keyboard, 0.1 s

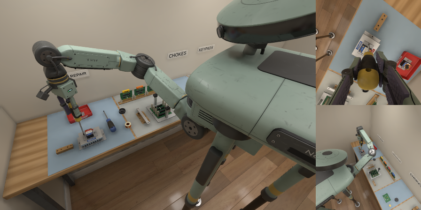R -350 426 462, 0 100 1, -88 -1 47, 31. Base. Camera 637, 2 64 77, 100 -3 0

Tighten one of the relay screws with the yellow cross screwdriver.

> q12 x31
